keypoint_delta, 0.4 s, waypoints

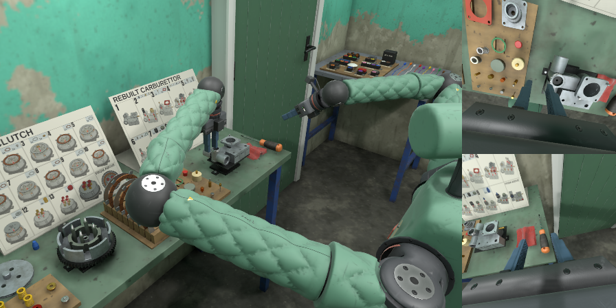R 235 610 1308, -62 62 49, 62 0 78, 48. L -56 662 1144, -1 100 0, 62 0 79, 28. Base. Camera 1626, 1 52 86, 100 -2 0

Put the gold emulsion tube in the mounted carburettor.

R500500500 L441541363494499492509500510 B500500500
